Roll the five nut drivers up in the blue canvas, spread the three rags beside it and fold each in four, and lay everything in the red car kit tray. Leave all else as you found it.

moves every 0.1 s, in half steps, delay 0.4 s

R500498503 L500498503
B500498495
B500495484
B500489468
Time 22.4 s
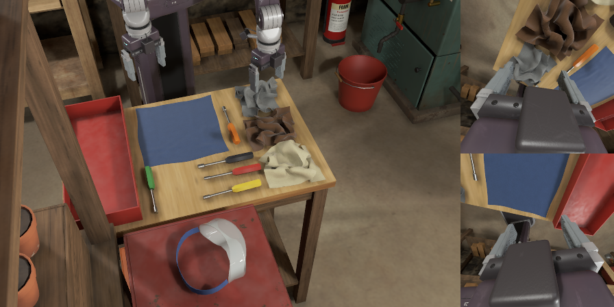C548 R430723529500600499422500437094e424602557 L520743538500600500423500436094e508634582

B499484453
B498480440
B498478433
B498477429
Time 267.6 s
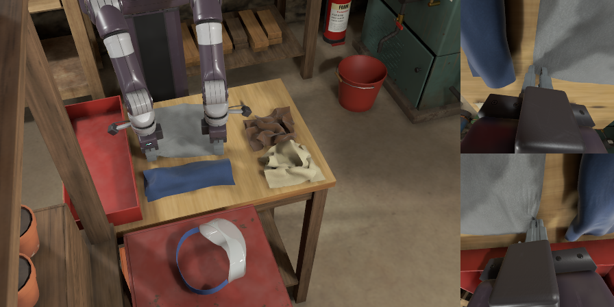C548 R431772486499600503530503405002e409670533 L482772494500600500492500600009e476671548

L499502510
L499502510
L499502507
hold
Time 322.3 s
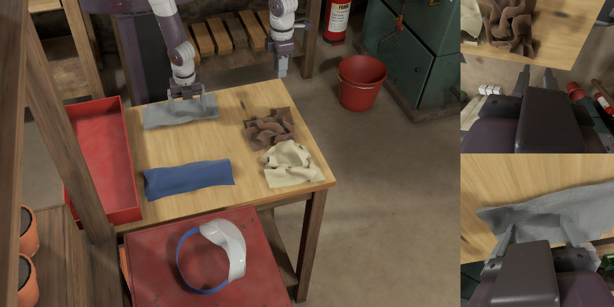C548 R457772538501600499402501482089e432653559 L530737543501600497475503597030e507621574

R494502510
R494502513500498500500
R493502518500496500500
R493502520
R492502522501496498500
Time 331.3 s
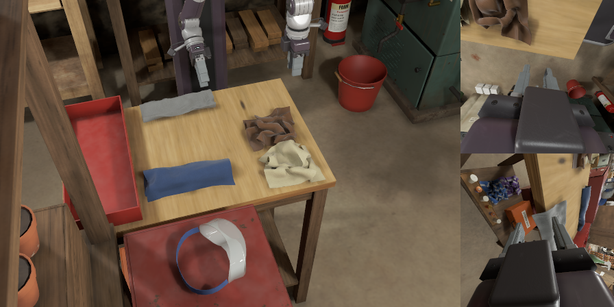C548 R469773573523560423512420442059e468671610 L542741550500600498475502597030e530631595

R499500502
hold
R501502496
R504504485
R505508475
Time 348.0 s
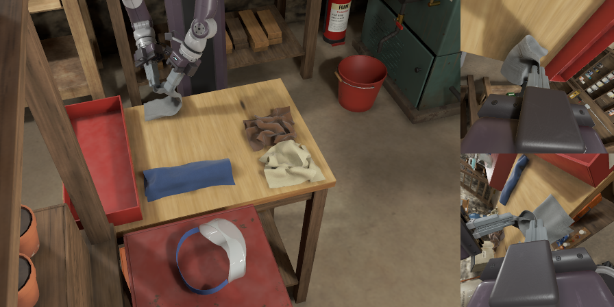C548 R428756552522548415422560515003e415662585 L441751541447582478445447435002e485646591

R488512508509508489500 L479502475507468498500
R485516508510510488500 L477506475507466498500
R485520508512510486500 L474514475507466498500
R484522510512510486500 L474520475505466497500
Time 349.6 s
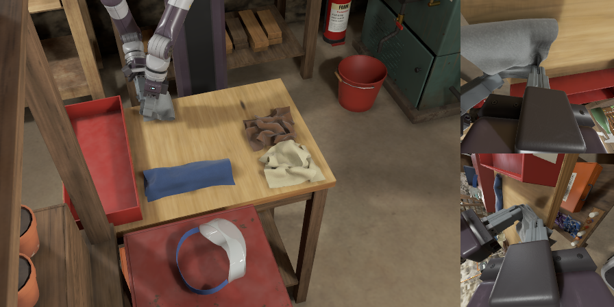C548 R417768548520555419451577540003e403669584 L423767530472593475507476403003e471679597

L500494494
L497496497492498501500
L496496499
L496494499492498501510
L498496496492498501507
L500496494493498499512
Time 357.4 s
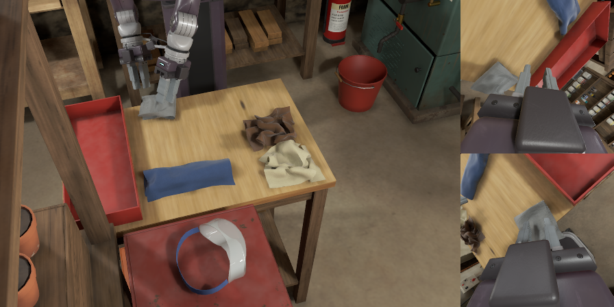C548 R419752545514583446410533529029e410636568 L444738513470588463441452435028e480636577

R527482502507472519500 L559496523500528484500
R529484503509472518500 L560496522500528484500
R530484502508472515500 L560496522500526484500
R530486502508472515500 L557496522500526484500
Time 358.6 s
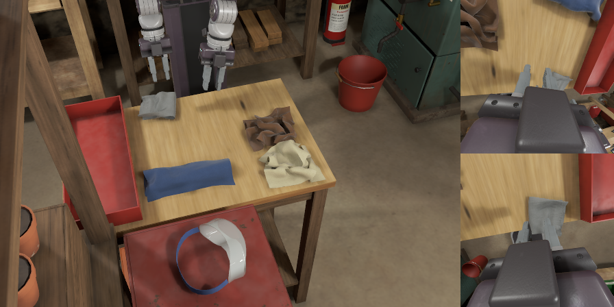C548 R437743544508594468404499473029e430620574 L479736524482595475404477483028e497625578

R533496501509472508503 L548504517502526488500
R534496500510472506500 L547504516502528488500
R535498498510472506500 L547504516502528488500
R535498498509470508500 L545506517503528490500
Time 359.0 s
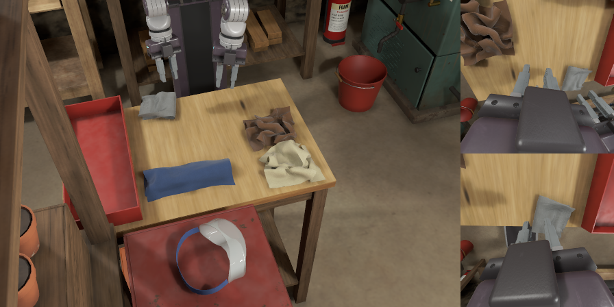C548 R444743544508597475412495453029e434619573 L489736528485597479401485502031e502624579

R537496500508470506500 L545506517503528490500
R537498500506470505500 L545506517503528490500
R538498498506472505500 L544506516502528491500
R538498498506472505500 L542506515502528491500
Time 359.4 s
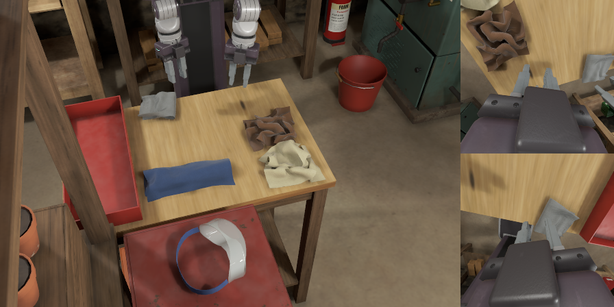C548 R451743543506599484424495435032e439619573 L499738531489598483403493522031e507623579

R537498497505472504500 L540506515502526491500
R537498497503472503500 L538508517502526491500
R537500497502472501500 L537508515501528493500
R538502493502470501500 L535510514502528494500
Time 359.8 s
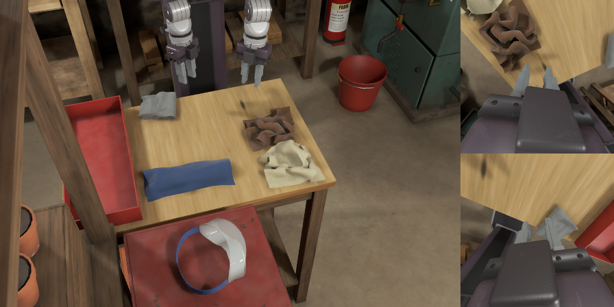C548 R459742542504599490440495420032e444620572 L509739534492599487410498543031e512624578

R541506492502470501500 L535512514502528494500
R545510491500468500500 L537516515501532493500
R549512489500468500500 L540518515501534493500
R549516489500468500500 L538518517502532494500
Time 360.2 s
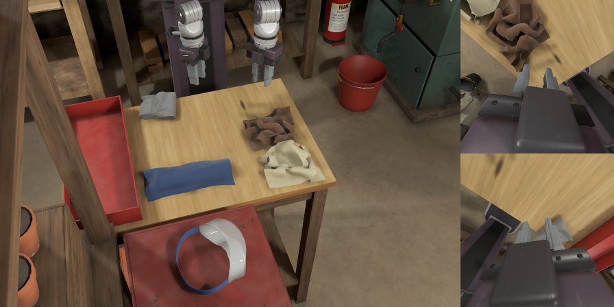C548 R467742541503600494459496409032e449622572 L517741537495599490420502561031e516624578

R550520487499466502500 L537520515502532494500
R550522487499468502500 L535522514502532494500
R548522486499470502500 L534522516502530494500
R546522486499470502500 L530522515502528494500
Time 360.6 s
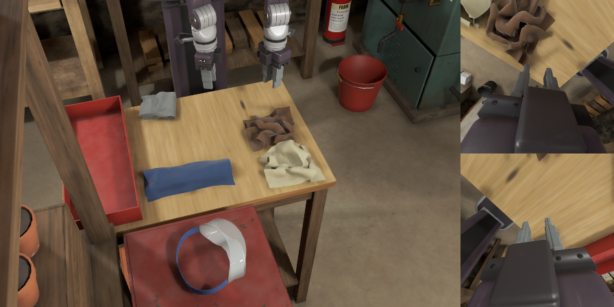C548 R477745539503600495482496402032e454626571 L525745540497600492437505578031e521627578

R540520490500472503500 L527518512501526496503
R535518490499476502500 L522516511501524496500
R529514490499482502500 L518514510500518497500
R521512494499486502500 L514510509501514498500
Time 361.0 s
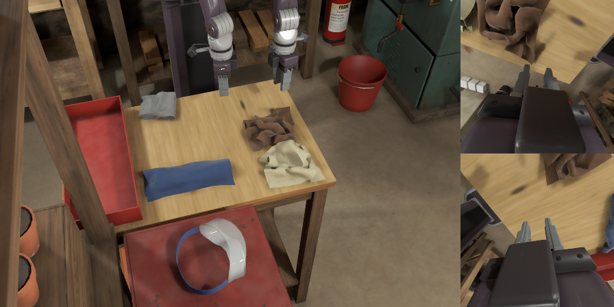C548 R488750536502600496506496400032e461634569 L533750543499600494457505590031e525631577

R514506496498492499500 L508506506501510498500
R507502498498496499500 L503502503
hold
hold
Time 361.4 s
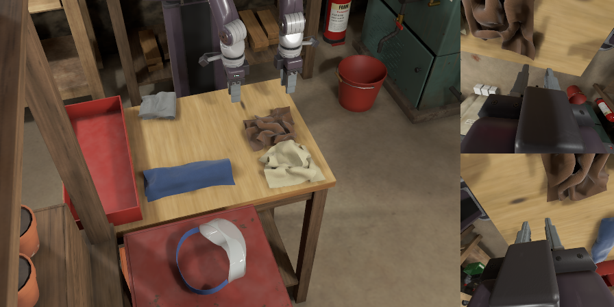C548 R495754533501600496522496403032e466641568 L538754545501600495472505596034e529634576

hold
hold
L497498500
R496498502 L494498500
hold
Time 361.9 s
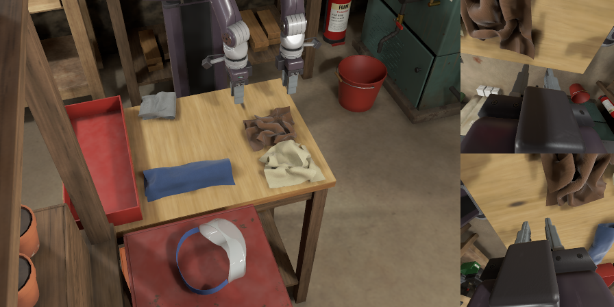C548 R497755533501600495525495403032e467643568 L539755545501600496475504597034e530635576

R497498500
R497498500
hold
R501502498500502500500 L498502499
R512512489500508500500 L496510492
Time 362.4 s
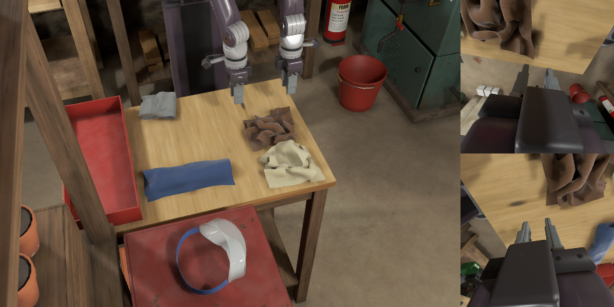C548 R496755533501600495525495403032e467643568 L538755545501600496475504597034e529635576

R522520477500514500500 L493520484500500500497
R527528471500518500500 L492528478
R527532471498520499497 L491532477
R522534477498516499500 L493532481
R517530483498510499500 L495530488
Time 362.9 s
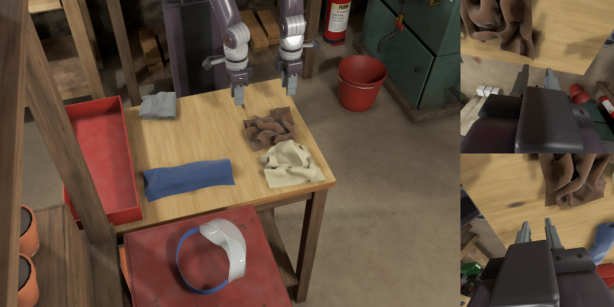C548 R497756531501600495522495403032e468645567 L538756544501600496475504597034e529636576

R509528492 L497526495
R504526498 L498526499498500499497
R500524500 L499524502
R500520500 L500520500
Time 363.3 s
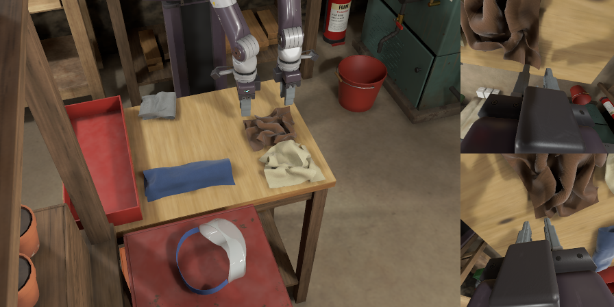C548 R503763525500600496510496401029e470656565 L537763539501600496475504597031e528644572

R500516500 L499516502
R500512500 L499510502
L499504502
hold
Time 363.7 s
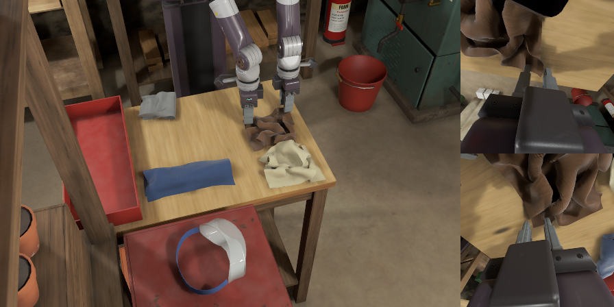C548 R505769524500600495508495400029e471664564 L537769538501600496475504597028e528650571

hold
hold
R499500502
R499502502 L497502500
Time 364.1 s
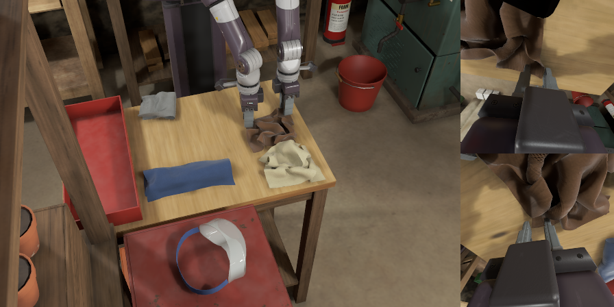C548 R505771523500600495508495400029e471667564 L537772538501600496475505597028e528652570

R497502503 L497504500
L499504502
R497504500 L500504500
L499506502
R497504503503500500497
L499506502500500500497
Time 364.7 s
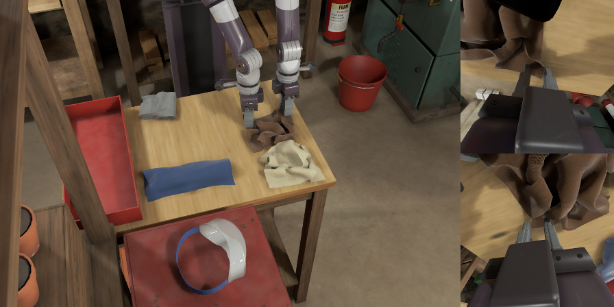C548 R505772523500600495508495400029e471667564 L536772538501600496475505597028e528653570

R497506503500500500497
L500504500
L500504500
R497504503502500501497 L500504500500500500497
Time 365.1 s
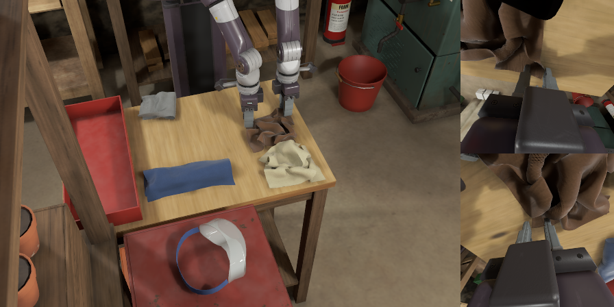C548 R505772523501600495508495400026e471667564 L537773538501600496475505597028e528653570

hold
R497506503
hold
hold
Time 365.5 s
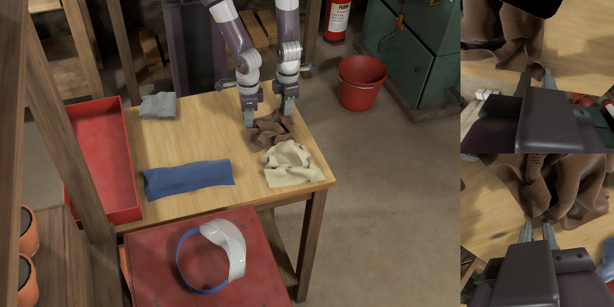C548 R505772523501600494508494400023e471667564 L536773538501600496475504597025e528653570

L499504502500500500497
R497504503
hold
R497506503503500500497 L500506503500500500497
hold
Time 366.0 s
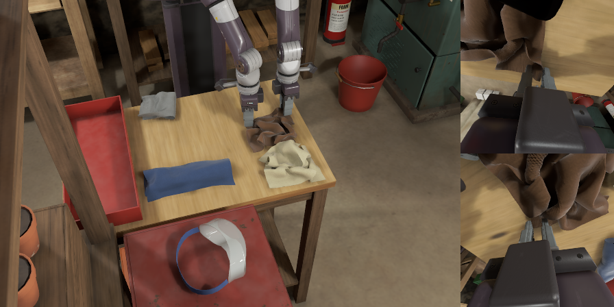C548 R505772523500600494508494400020e471667564 L537773538501600496475505597022e528653570

R496504505502500501497 L499504504500500500497
hold
R496506505500500500497 L499506504
hold
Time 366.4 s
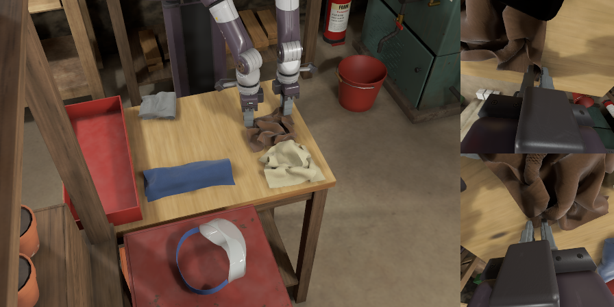C548 R505772523501600495508495400017e471667564 L537773537501600495475505597016e529653570

R496506505502500501497 L498506506503500500497
L499504504
R496506505502500501497 L498506506502500501497
hold
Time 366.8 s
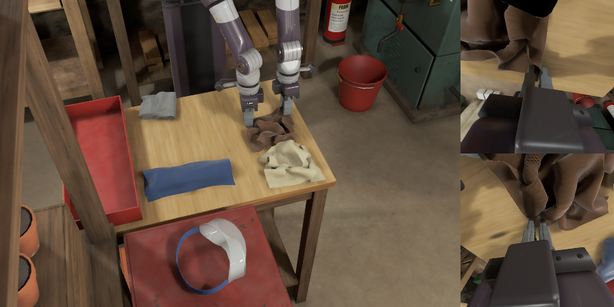C548 R505772523501600495508495400012e471667564 L537773537501600494475506597013e529653570

R496504505503500500508 L498506506
L498504506
hold
hold
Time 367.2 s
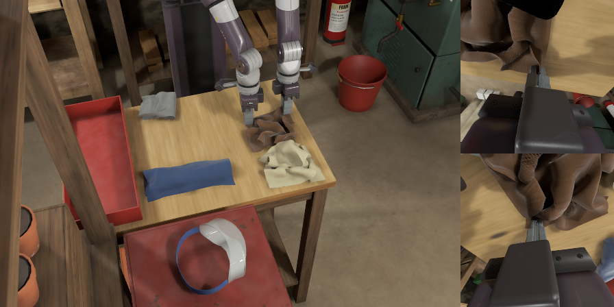C548 R505772523500600495508494400000e471667564 L537773537501600495475505597006e529653570

R497506503 L499506504503500500497
hold
R497504503500500500497
hold
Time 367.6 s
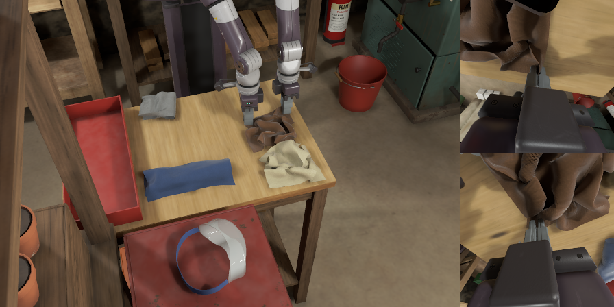C548 R505772523501600495508495400006e471667564 L537773537501600495475505597006e529653570

L498506506500500500497
hold
R496506505
hold
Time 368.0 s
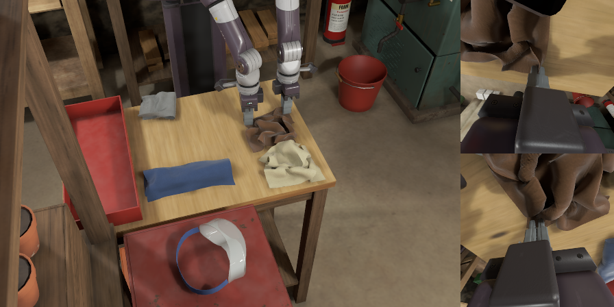C548 R505772523501600495508495400000e471667564 L537773537501600495475505597003e529653570

L498504506
hold
L499506504
hold
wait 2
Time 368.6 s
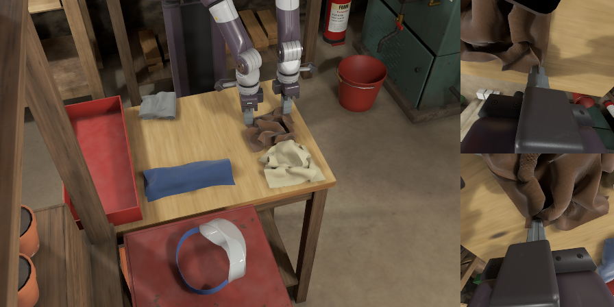C548 R505772523501600495508495400000e471667564 L537773537501600495475505597002e529653570

hold
L499504504
hold
hold
L499506504
hold
hold
hold
L499504504
hold
hold
L499506504
hold
hold
hold
hold
L499504504
hold
hold
L499506504
hold
hold
hold
hold
L499504504
hold
hold
L499506504
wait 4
L499504504
hold
hold
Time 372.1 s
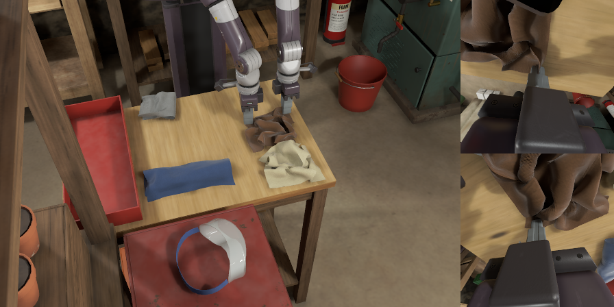C548 R505772523501600495508495400000e471667564 L537773537501600495475505597002e529653570

L499506504
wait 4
L499504504
hold
hold
R497500503502502501506
R497494503502502501507
R497488503
R499484504500502500509
R501488511500510500500
R502492520502520501509
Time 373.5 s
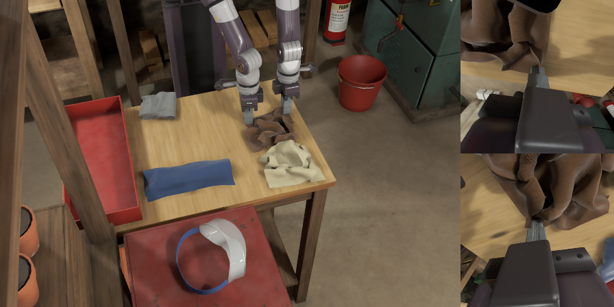C548 R505771523500600495507495400004e471667564 L537773537501600495475505597002e529653570

R503494524502528501500
R503496524502528501500
R501498517500518500500
hold
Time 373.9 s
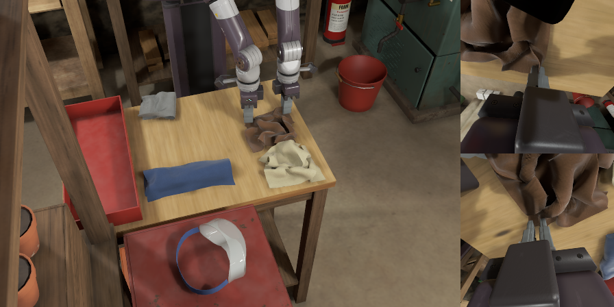C548 R505769525500600495502495400022e471664565 L537773537501600495475505597002e529653570

hold
hold
R498502496497502500492
R498506493496504502500
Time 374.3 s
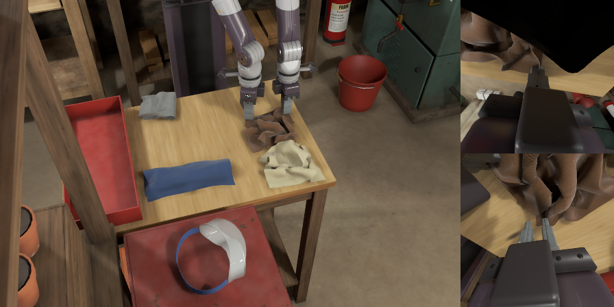C548 R506769529499600496486496401022e473662566 L537773537501600495475505597002e529653570

R497508495496504502494
R497510495497504500500
R498510496497502500497
R498508499
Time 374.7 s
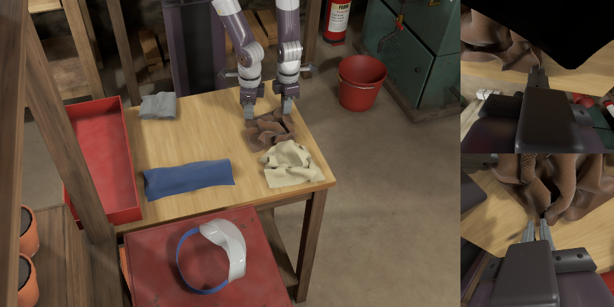C548 R506769528499600495485495401014e473662566 L537773537501600495475505597002e529653570

R499506502
R499504502
hold
hold
